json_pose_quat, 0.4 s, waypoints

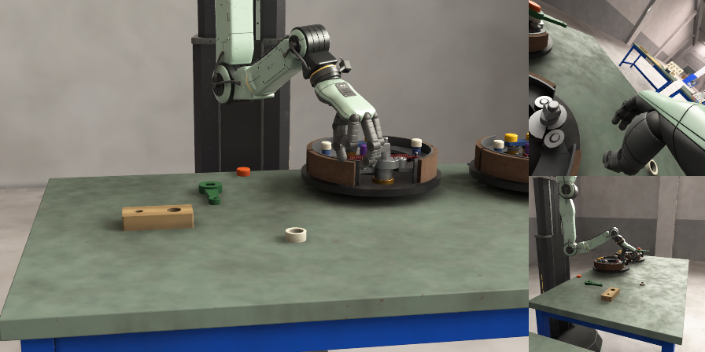R 423 279 940, 1 1 -100, 74 67 1, 52, tips 19 21 148, 31 92 150, 8 92 149, -13 48 80. Base. Camera 2111 190 1349, -96 -6 -26, -6 100 0
{"arm": {"position": [0.423, 0.279, 0.940], "rotation": [0.002, 0.404, 0.915, 0.005], "gripper": 0.052, "thumb": [0.019, 0.021, 0.148], "index": [0.031, 0.092, 0.150], "middle": [0.008, 0.092, 0.149], "ring": [-0.013, 0.048, 0.080]}, "base": [0.000, 0.000, 0.000]}

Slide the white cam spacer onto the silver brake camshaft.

{"arm": {"position": [0.550, 0.199, 0.911], "rotation": [0.001, 0.411, 0.912, 0.002], "gripper": 0.053, "thumb": [0.019, 0.020, 0.148], "index": [0.031, 0.093, 0.150]}}
